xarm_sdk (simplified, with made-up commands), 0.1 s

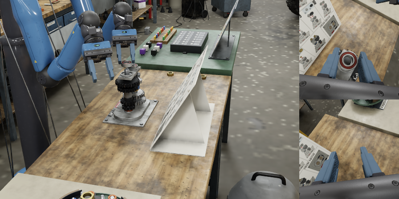R 459 -390 256, 43 -59 -68, -82 -58 0, 48. L 468 -177 245, 28 -68 -68, -92 -39 1, 41. Base. Camera 948 -1503 734, -26 87 -43, 96 27 -2
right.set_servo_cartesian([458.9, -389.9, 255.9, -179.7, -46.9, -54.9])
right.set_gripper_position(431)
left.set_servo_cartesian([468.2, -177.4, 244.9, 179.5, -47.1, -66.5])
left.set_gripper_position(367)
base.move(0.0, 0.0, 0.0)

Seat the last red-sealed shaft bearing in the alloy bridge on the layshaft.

right.set_servo_cartesian([458.9, -390.1, 255.8, -179.7, -46.9, -54.9])
left.set_servo_cartesian([468.6, -178.4, 243.7, 179.5, -47.1, -66.5])
left.set_gripper_position(281)
base.move(0.1, 0.0, 0.0)
